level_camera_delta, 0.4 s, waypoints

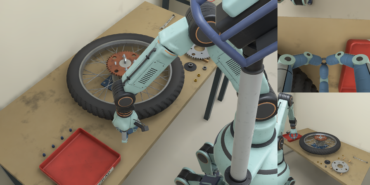R -56 1008 662, 0 100 1, -90 0 -43, 11, tips 0 -13 133, 12 7 133, -11 7 133. Base. Camera 1083, -1 75 66, 100 1 0

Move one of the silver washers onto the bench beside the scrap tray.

R510552443499513501489t500504498i496497497m505497497 B500500500
